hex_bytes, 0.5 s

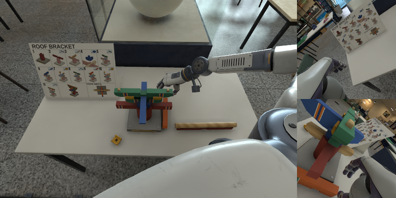R 93 589 455, -11 99 2, -98 -11 18, 41, tips 15 19 124, 23 75 125, 6 75 125, -10 40 66, -21 39 60. L -488 391 97, 0 100 0, 15 0 -99, 96, tips 15 12 123, 21 -106 124, 4 -106 125, -13 -107 122, -28 -104 102. Base. Camera 1436, 0 82 58, 100 0 0

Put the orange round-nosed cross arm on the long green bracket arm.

8377CA9517EF820720939800800800800800800800800800800800800800800800800800800800800800000800800800800800800800800800800800800800800800800800800
